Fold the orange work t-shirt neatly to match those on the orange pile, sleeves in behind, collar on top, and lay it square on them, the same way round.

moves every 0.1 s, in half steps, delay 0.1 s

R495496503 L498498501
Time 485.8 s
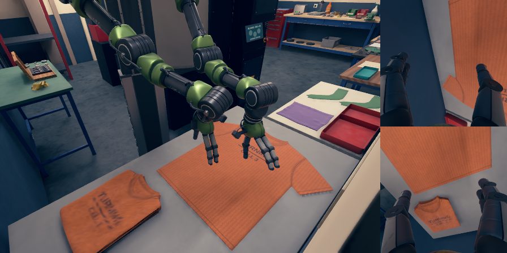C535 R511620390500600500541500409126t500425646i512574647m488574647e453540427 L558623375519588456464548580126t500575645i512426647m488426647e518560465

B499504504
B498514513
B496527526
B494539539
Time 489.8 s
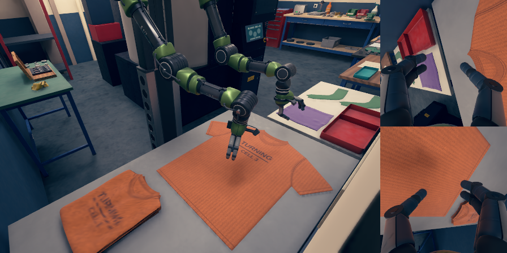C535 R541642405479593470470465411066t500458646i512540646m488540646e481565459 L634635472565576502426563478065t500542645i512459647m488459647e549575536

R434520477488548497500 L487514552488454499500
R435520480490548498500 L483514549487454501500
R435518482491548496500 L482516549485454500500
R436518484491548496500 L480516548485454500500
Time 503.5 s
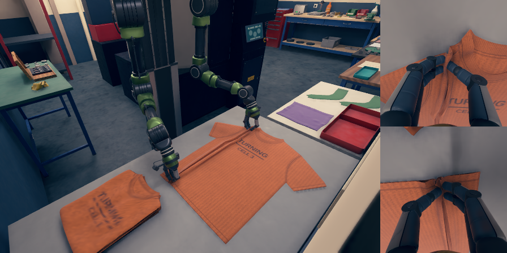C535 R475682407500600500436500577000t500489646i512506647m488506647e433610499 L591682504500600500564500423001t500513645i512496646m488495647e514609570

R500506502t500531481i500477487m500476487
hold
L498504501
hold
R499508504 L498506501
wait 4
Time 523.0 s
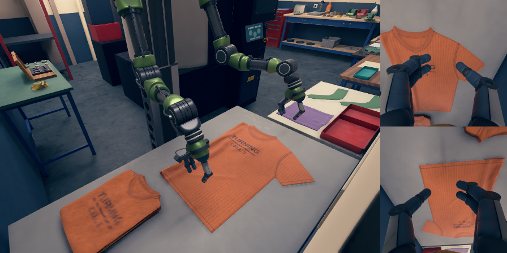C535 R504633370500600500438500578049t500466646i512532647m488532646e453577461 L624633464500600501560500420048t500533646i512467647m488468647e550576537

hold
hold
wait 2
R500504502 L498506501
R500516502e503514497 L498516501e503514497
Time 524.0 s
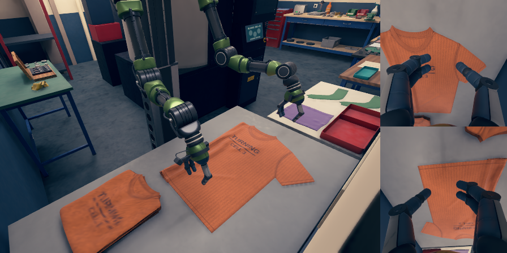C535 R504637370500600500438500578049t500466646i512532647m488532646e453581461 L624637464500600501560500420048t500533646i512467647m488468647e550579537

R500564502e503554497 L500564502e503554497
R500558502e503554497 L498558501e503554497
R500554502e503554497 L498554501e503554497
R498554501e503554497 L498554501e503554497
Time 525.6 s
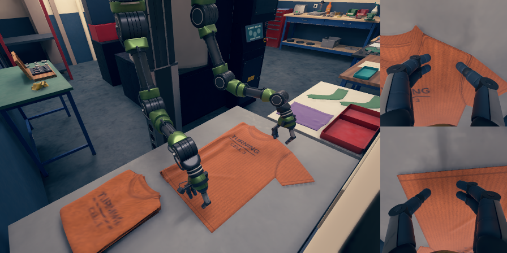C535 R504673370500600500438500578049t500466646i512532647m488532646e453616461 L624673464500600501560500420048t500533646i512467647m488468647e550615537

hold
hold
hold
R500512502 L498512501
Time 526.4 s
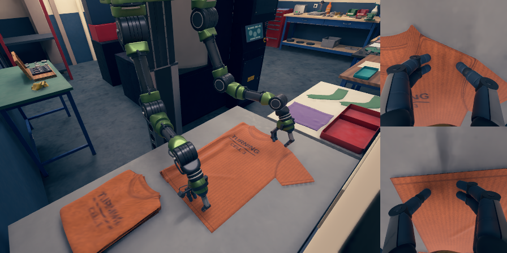C535 R504678370500600500438500578049t500466646i512532647m488532646e453619461 L624679464500600501560500420048t500533646i512467647m488468647e550618537

R498518501 L499518504
R500510502 L497512503
hold
hold
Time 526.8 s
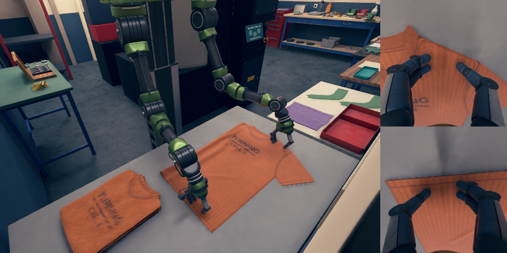C535 R504682370500600500438500578049t500466646i512532647m488532646e453619460 L624682465500600500560500420048t500533646i512467647m488468647e550618537

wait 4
L498498501
hold
hold
R498500501
R498502501 L500502502
R498506501
R500508502 L500504502
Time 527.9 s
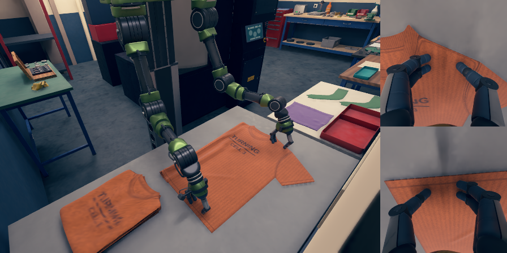C535 R504682370500600500438500578049t500466646i512532647m488532646e453619460 L623682465500600500560500420048t500533646i512468647m488468647e550618538

R500508502
L500504502
hold
Rm500500501 L500506502
R498506501
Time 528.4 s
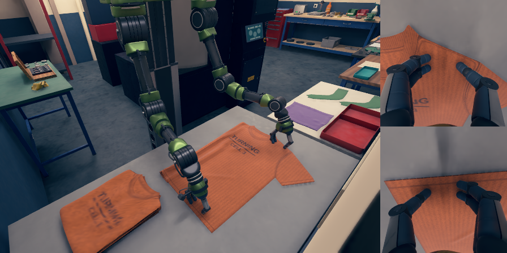C535 R504682370500600500438500578049t500467646i512533646m488533646e453619460 L624682465500600500560500420048t500533646i512468647m488468647e550618537

hold
Lt500501500
hold
Rt500500499
hold
Ri500499501
Rt500499500
hold
Rt500504501i500495500m500495500 Lt500495500i500505500m500505500
L498504501
Ri500495500m500495500 Lt500495500m500505500
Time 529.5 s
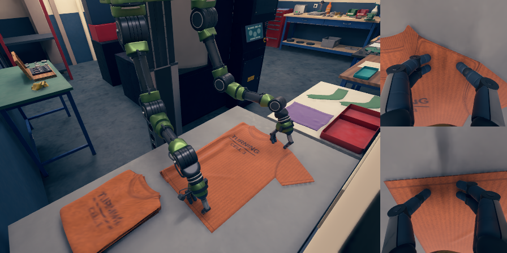C535 R504682370500600500438500578048t500467645i512532647m488531647e453619460 L624682465500600500560500420047t500533646i512468646m488468647e550618537

Rt500505500i500495500m500495500 Lt500495500i500505500m500505500
Rt500505500i500495500m500495500 Lt500495500i500505500m500505500
Rt500505500i500495500m500495500 L498506501t500495500i500505500m500505500
Rt500505500i500495500m500495500 Lt500495500i500505500m500505500
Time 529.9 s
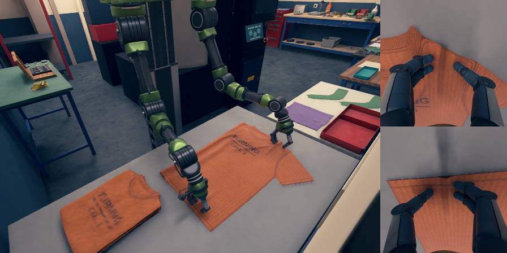C535 R504682370500600500438500578037t500472646i512526647m488526647e453619460 L624682465500600500560500420036t500527646i512474646m488474646e550618537

Rt500505500i500495500m500495500 Lt500495500i500504500m500505500
Rt500505500i500495500m500495500 Lt500495500i500504500m500505500
Rt500505500i500495500m500495500 Lt500495500i500504500m500504500
Rt500505500i500495500m500495500 Lt500495500i500504500m500504500
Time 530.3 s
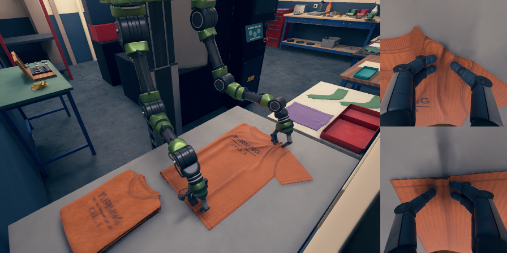C535 R504682370500600500438500578026t500478645i512521646m488521646e453619460 L624682464500600499560500420025t500521645i512479646m488479646e550618537

Rt500505500i500496500m500495500 Lt500495500i500504500m500504500
R500508502t500505500i500496500m500496500 Lt500495500i500504500m500504500
Rt500505500i500496500m500496500 Lt500495500i500504500m500504500
Rt500505500i500496500m500496500 Lt500496500i500504500m500504500
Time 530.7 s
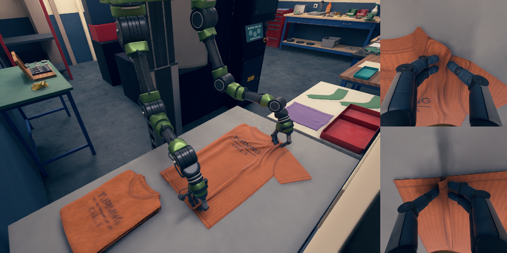C535 R504682370500600500438500578015t500483645i512516646m488515646e453619460 L624682464500600499560500420015t500515645i512483646m488483646e550618537

R497506503t500504500i500496500m500496500 Lt500496500i500504500m500504500
Rt500504500i500496500m500496500 Lt500496500i500504500m500504500
R497508503t500504500i500496500m500496500 Lt500496500i500504500m500504500
Rt500504500i500496500m500496500 Lt500496500i500504500m500504500
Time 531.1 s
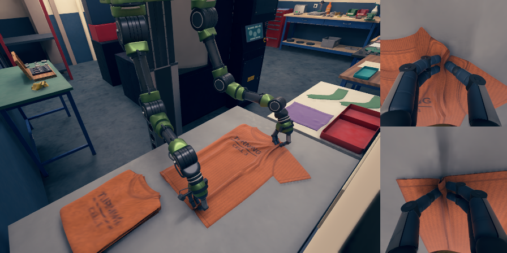C535 R504682370500600500438500578005t500489645i512512646m488511646e453619460 L624682464500600499560500420006t500511645i512487646m488487646e550618537

Rt500504500i500496500m500496500 Lt500495500i500504500m500504500
Rt500504500i500496500m500496500 Lt500499499i500504500m500505500
Rt500499500i500495500m500495500 Lt500499499i500505500m500505500
R499508504t500499500i500495500m500495500 Li500506500m500506500
Ri500494500m500494500 L500506502i500506500m500501500
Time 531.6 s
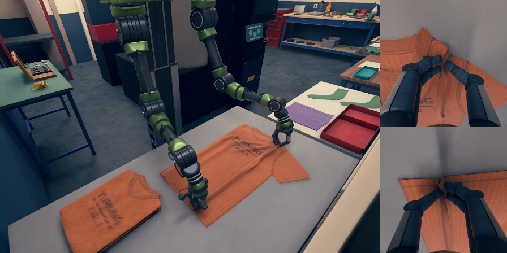C535 R504682370500600500438501578000t500491646i512508647m488508647e453619460 L623682465500600499560500420004t500511646i512490647m488490647e550618537

R500508502i500494500m500494500 L500506502i500502499m500502499
Ri500494499m500498499 Lt500485493i500510495m500511495
Rt500513494i500490495m500490495 L500504502t500475486i500518490m500520490
R500508502t500525487i500482490m500482490 Lt500468480i500524487m500525487
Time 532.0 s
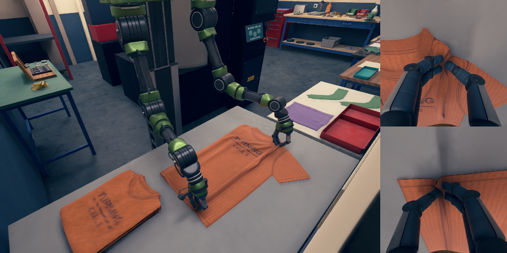C535 R504682370500600500438500578000t500488646i512505648m488504648e453619460 L623682465500600499560500420002t500511646i512492647m488491647e550618537

R498506501t500532480i500476485m500475485 L498504501
hold
Rm500476486
R497506503
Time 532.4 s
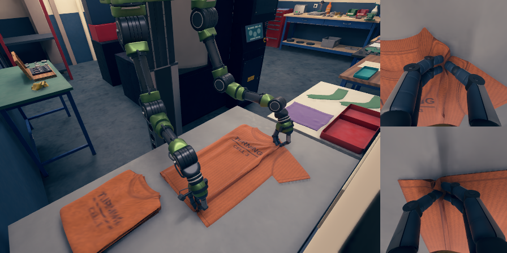C535 R504682370500600500438500578000t500491645i512503646m488503646e453619460 L624682465500600499560500420001t500510646i512492646m488493646e550618537

L500506502
hold
hold
R499508504
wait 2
R495498505 L497496505
R492488508 L496486509502502499500
R489474512502502500500 L495472513
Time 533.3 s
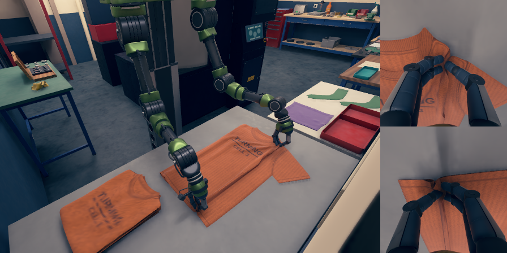C535 R504682370500600500438500578000t500491645i512503646m488503646e453619460 L623682465500600500560500420001t500510646i512492646m488493646e550618537

R488458514i500477487 L492458515
R485446517 L487444517
R483438518 L484438521
R480432522 L480432524
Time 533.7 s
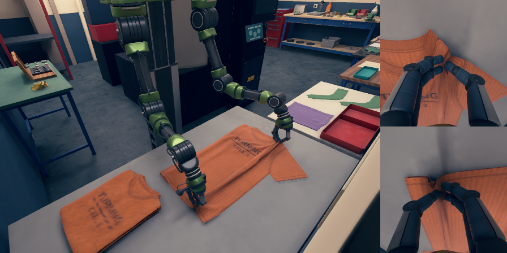C535 R502676372500600500438500579000t500491645i512503646m488503646e452620462 L622676467500600500560500420001t500510646i512492646m488493646e548619539

R479428526 L479428526
R476426529 L476428529
R473430532 L473430532
R471434534 L473434534
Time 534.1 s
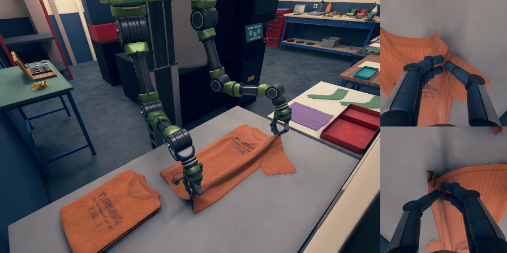C535 R499665376500600500438500579000t500491645i512503646m488503646e450622466 L619665471501600500560500420001t500510646i512492646m488493646e545621542

R474442531 L473442532
R482460522 L482460524
hold
R497492505
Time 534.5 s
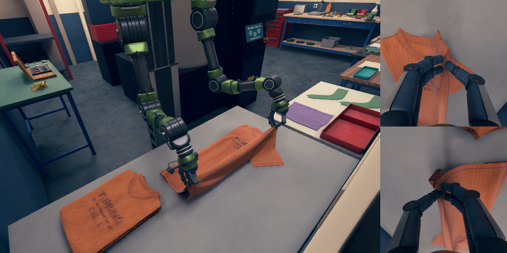C535 R495656380500600500438500579000t500492645i512503646m488503646e448623469 L615656475501600500560500420001t500510646i512492646m488493646e542622545

hold
R498498501
hold
hold
hold
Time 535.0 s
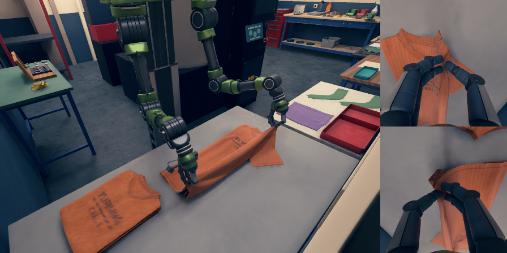C535 R495656380500600500438500579000t500492645i512503646m488503646e448623469 L615656476500600501560500420001t500510646i512492646m488493646e542622545

R498498501
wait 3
R491478512500502500500 L491480510498502500500
R483460520500504502500 L483460520498506501500
R474444531 L474446531
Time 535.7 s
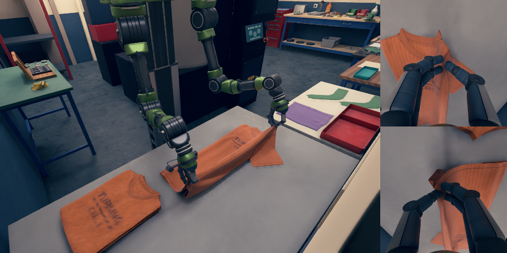C535 R495655381500600501439500579000t500492645i512503646m488503646e447623469 L615655476500600500559500419001t500510646i512492646m488493646e542623545

R468442537 L470440538
R465440543 L465440543
R462440546500500500500 L462440546
R461440550 L459442549
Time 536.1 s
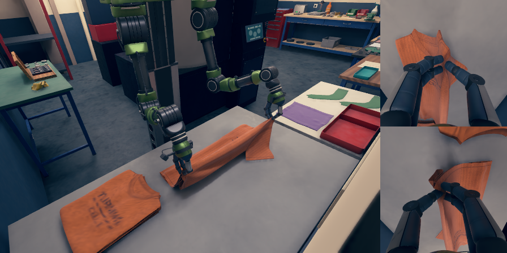C535 R490645387499600500440500580000t500492645i512503646m488503646e446624472 L610645482500600499558500418001t500510646i512492646m488493646e540624548

R458442551 L458442551
R456444553 L455446555
R453448554 L455448557
R453450556 L452450558
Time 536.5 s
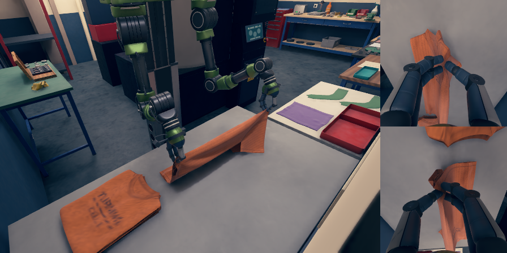C535 R483636395500600500440500580000t500492645i512503646m488503646e443625476 L603636490500600499557499418001t500510646i512492646m488493646e536625551

R452452558 L452452558
R452456558 L452456558
R453462556 L455462555
R456468553 L458468553
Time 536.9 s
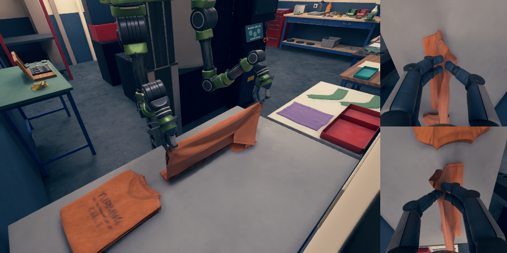C535 R476629404500600500440500580000t500492645i512503646m488503646e441626481 L596629499500600499558499418001t500510646i512492646m488493646e532626555

R459472549 L459472549
R462478546 L462478546
R465482543 L465482543
R471486534 L472486536
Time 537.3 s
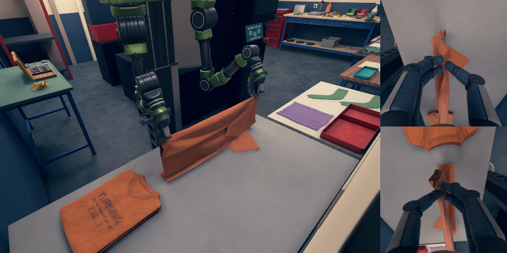C535 R469625411500600500440500580000t500492645i512503646m488503646e438627485 L589625506500600499557499418001t500510646i512492646m488493646e528627559

R477490527 L479490528
L485494517
hold
R497498503
